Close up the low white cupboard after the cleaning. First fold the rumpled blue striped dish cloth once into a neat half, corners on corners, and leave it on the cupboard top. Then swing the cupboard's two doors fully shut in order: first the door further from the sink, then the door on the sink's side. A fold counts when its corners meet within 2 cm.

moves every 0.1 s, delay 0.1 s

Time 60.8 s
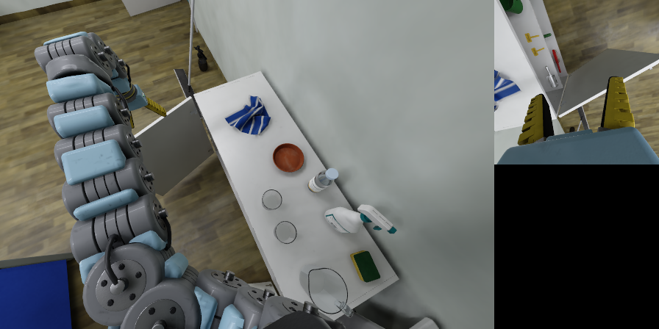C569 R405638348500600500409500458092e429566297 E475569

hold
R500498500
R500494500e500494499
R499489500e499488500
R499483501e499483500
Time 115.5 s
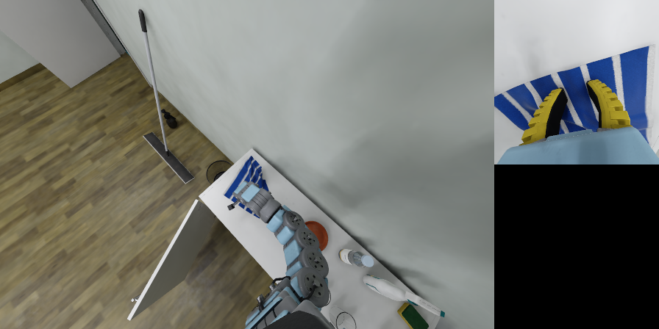C569 R494745290501600500418500558040e534661254 E475569

R474502473
R474502474
R476502476
R482503481
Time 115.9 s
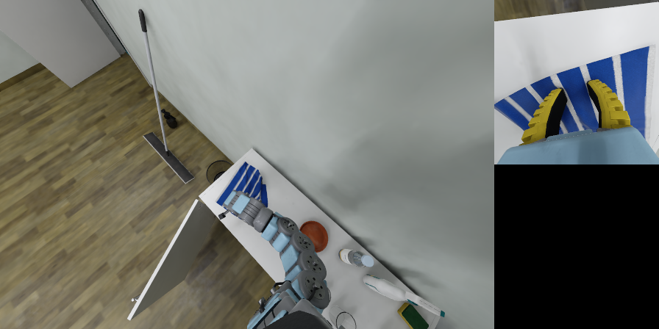C569 R483745280501600501418500558040e530665249 E475569

R492503490
hold
hold
hold
R503493500
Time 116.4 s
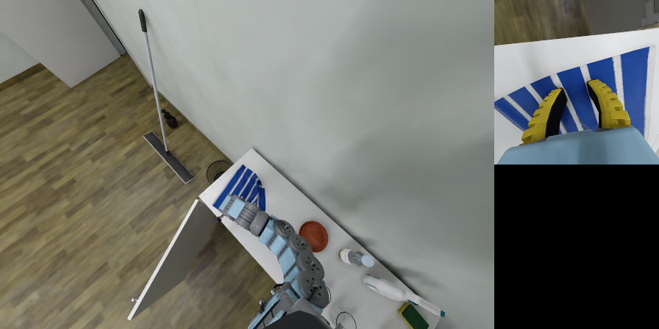C569 R480745276501600501418500557040e527666247 E475569

R507484501500500500503
R514475506500499500500
R519471510500497500500
R526480514499491500500
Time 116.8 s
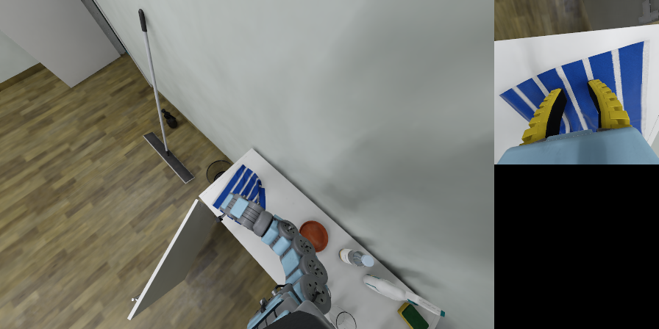C569 R483738277500600501418500557041e530663247 E475569

R531492515499486500496
R534497516500484500500e521488504
R534499517500484500490e518492501
R534500518500484500500e515497499
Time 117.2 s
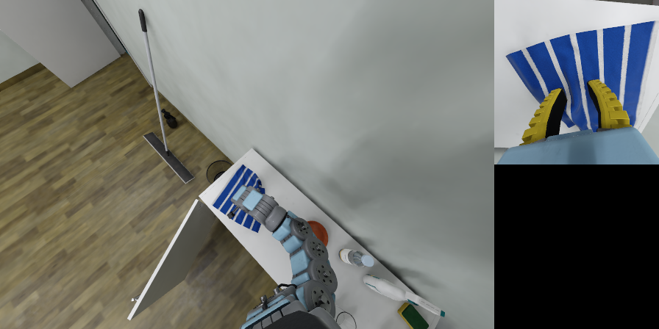C569 R496732284500600500409500541038e539656248 E475569

R534501518500484500495e513499498
R534501516500484500500e513499499
R533500516501485499497e511499500
R529500514501487499500e509499501
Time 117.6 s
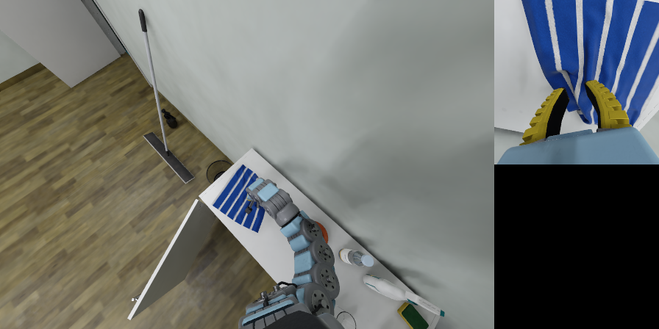C569 R509733291499600499402499520032e546655248 E475569

R522501510500489500500e507500501
R512500506e503501500
hold
R500500500
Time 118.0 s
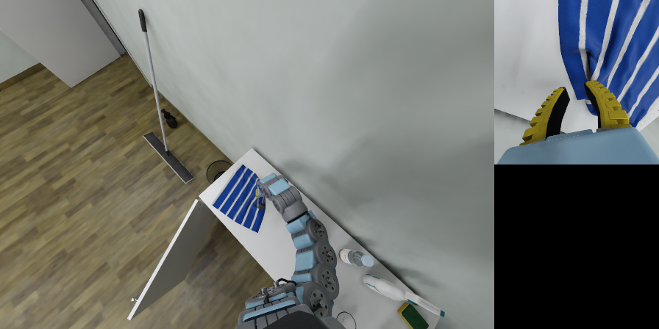C569 R520733296499600499400499502031e549655249 E475569

hold
R500501501500499499500
R502509504500498499500
R504517506500498500500
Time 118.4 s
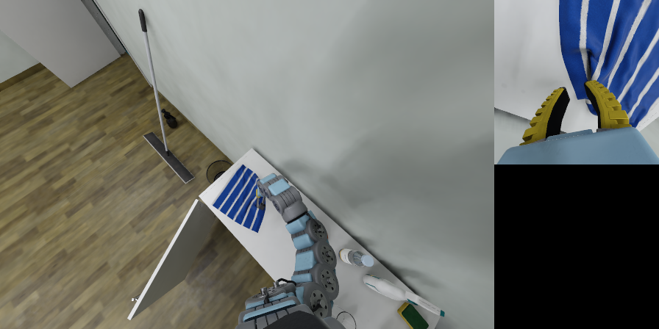C569 R520733297500600500400500502031e548655249 E475569

R505520505500498500500
R502519504
R500517503501499500500
R500514501
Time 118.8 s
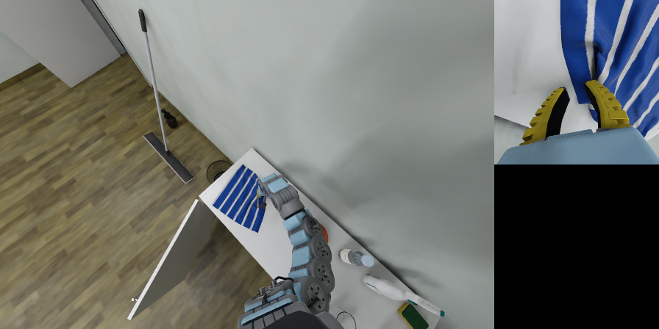C569 R522742299500600499400500499031e546659251 E475569

R500508500
hold
hold
hold
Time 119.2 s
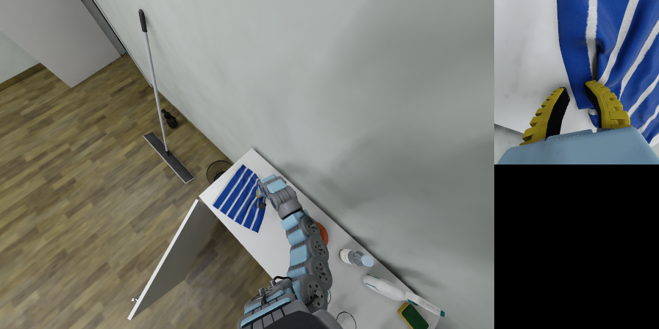C569 R522745299500600500400500498031e546661251 E475569

hold
R501502499500501500493
hold
hold
hold
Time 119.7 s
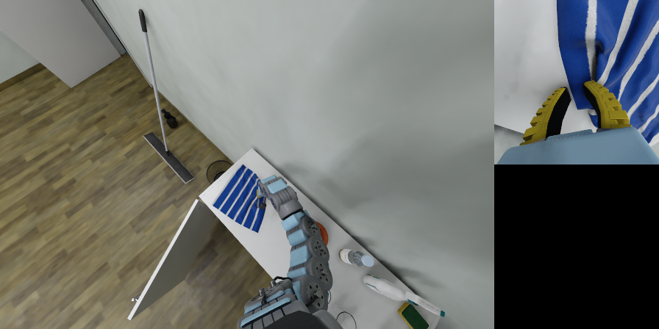C569 R522745299499600500400499498026e546661250 E475569

R501503499500500499492
hold
R500502499499500500492
hold
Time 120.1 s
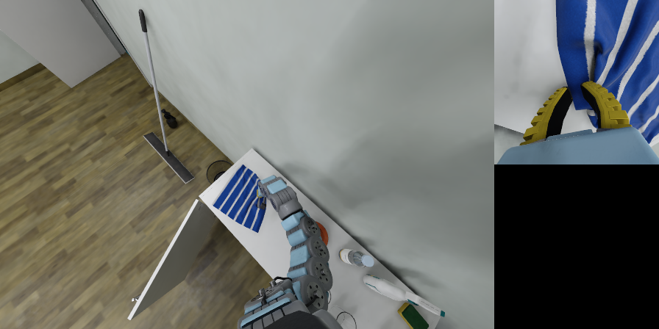C569 R522745299500600500400500498020e546661250 E475569

hold
R501502499500500499500
R501503500
hold
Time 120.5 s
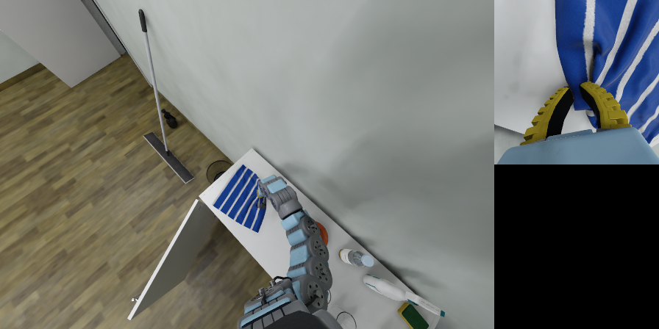C569 R522745299499600500400499498014e546661250 E475569

hold
hold
R500499499
R500498499500500500493
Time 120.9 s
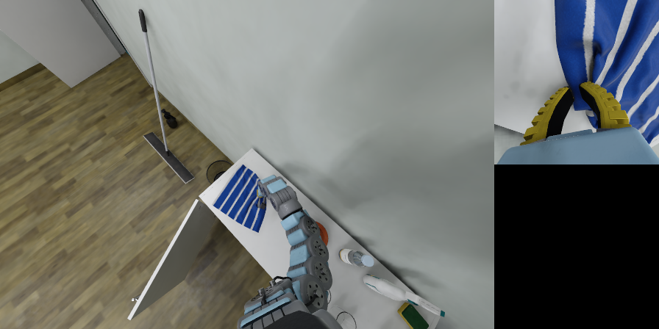C569 R522745299500600500400500498014e546661251 E475569

R500499499500500500493
R500499500500501500495
R500500500500501500493
R500500500
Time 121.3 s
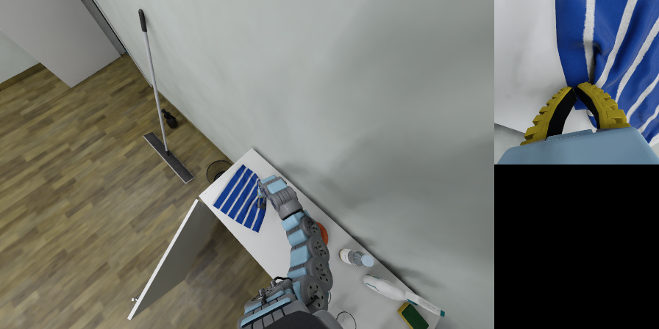C569 R522745299500600500400500498004e546661250 E475569

hold
hold
hold
R500497492
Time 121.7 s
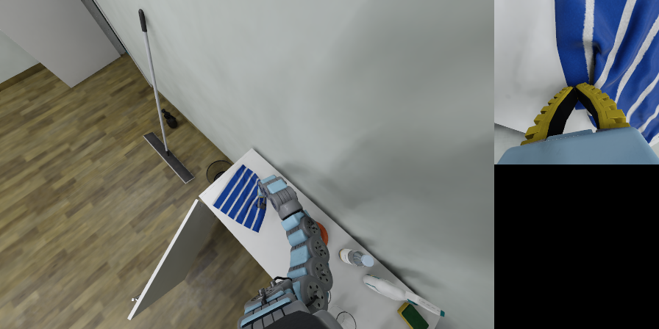C569 R522745299500600500400500499000e546661250 E475569

R500495484
R500500483
R501506487
R501506493
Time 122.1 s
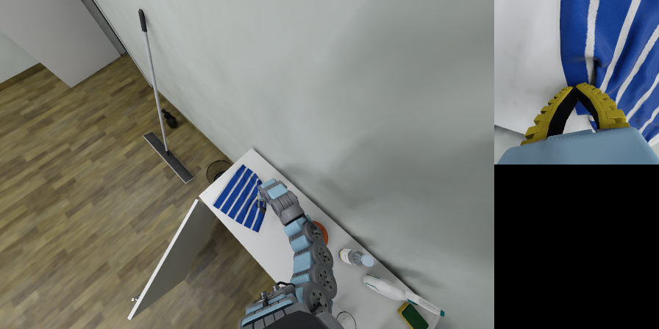C569 R522744294500600500400500499000e548660246 E475569

hold
hold
hold
R501500499500501500500
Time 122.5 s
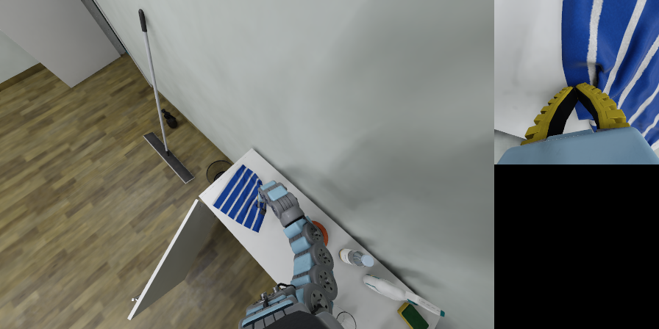C569 R522745292500600500400500499000e548661245 E475569

R506501498500505500500
R511502496500510500500
R514502494500514500500
R516502492500516500500
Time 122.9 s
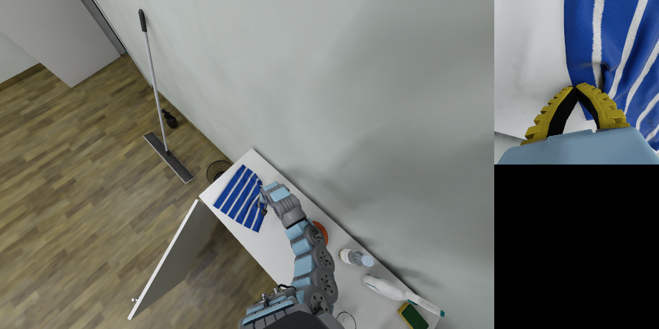C569 R525746291500600500400500509000e549661243 E475569

R517503492500516500500
R517503491500516499500
R519503489500516499500
R521503487500515500500
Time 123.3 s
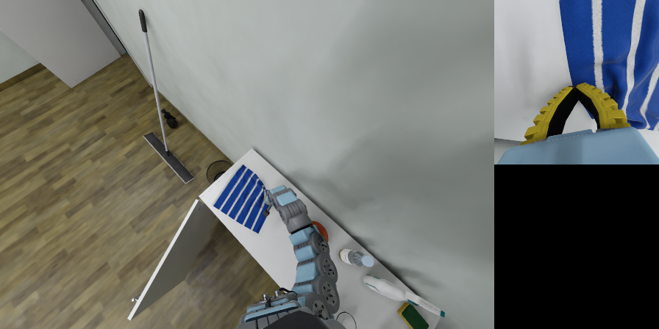C569 R532746288500600500405500530000e551662238 E475569

R520503488500514500500
R516502489500512500500
R509502493500507499500
hold
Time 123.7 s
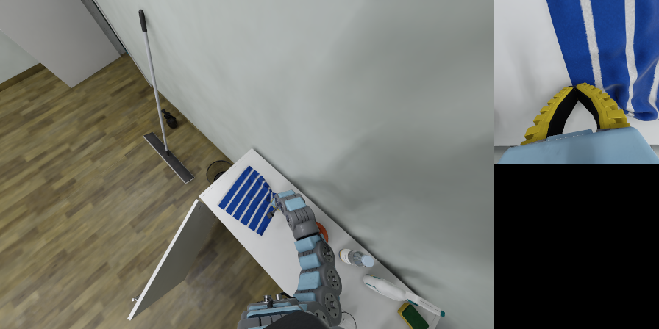C569 R540746283500600500414499551000e555661231 E475569

hold
hold
R495502496500501500500
R487502489500504500500
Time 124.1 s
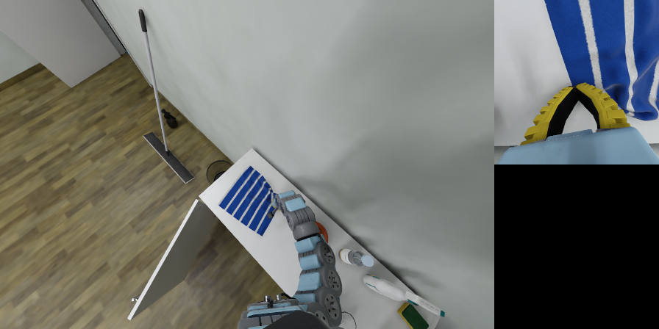C569 R540746283500600500415500552000e555661231 E475569

R479502483499507500500
R476502480499508500500
R475502481499507501500
R477503482499507501500
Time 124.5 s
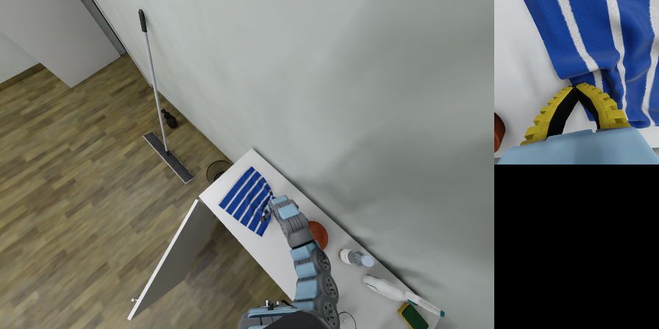C569 R531746276500600500420500560000e551663226 E475569

R484503487500506500500
R491502493
hold
hold
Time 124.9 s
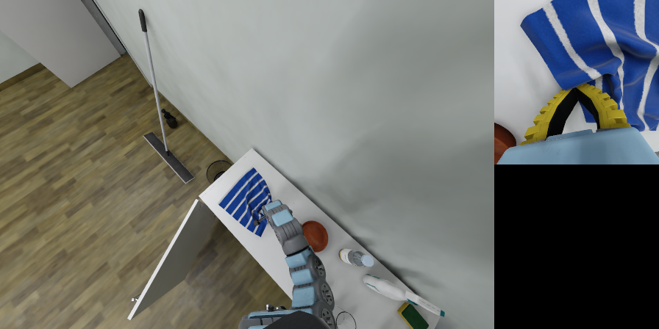C569 R526746272500600500425500566000e547665221 E475569

hold
R501491501
R502482502500498500510
R502484504499492500508
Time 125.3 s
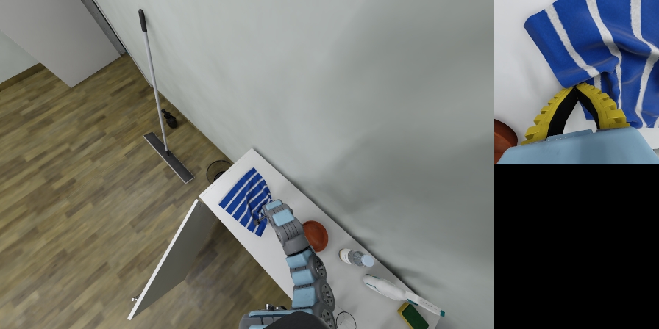C569 R526743272500600500424500565000e548664221 E475569

R502490503499487500512
R502491505500484500500
R502492505500483500510
R503492507499482500500
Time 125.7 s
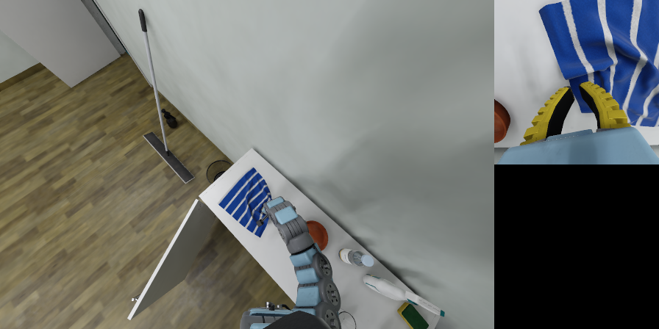C569 R527738274500600500413500549018e550660223 E475569

R503493506499482500504
R502495506500483500500e504494506
R502498504500483500503e500500502
R501499503500483501500e498503500
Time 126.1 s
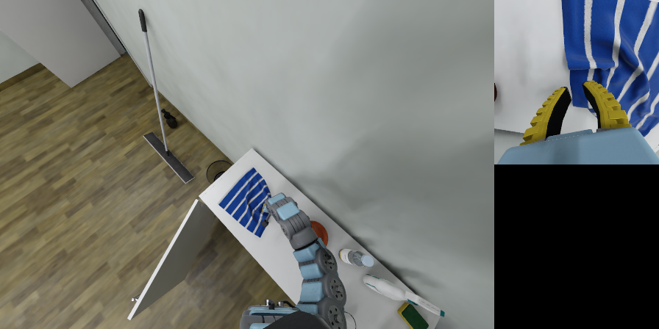C569 R529735277500600500403500524029e553656227 E475569

R502499502500483500503e498503500
R502500502500483500500
R501500503500483500504
R502499503500483500500e501499503
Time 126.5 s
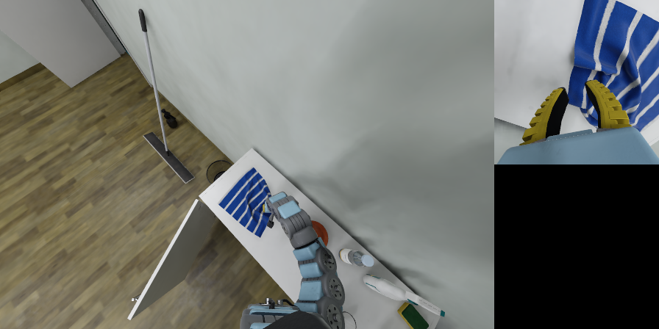C569 R529735278500600500400500498038e553656228 E475569

R502500502500483500503e498503500
R501501502500483500500
R502500503500483500504e501499503
R502500503500483500500
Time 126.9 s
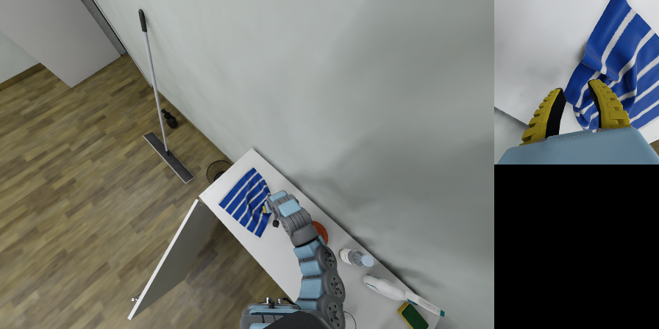C569 R530735279500600500404500471047e553656229 E475569

R501500502500483500503e501500502
R502500503500483500500
R501500503500483500504e500500502
R502500504500483500500e497504500
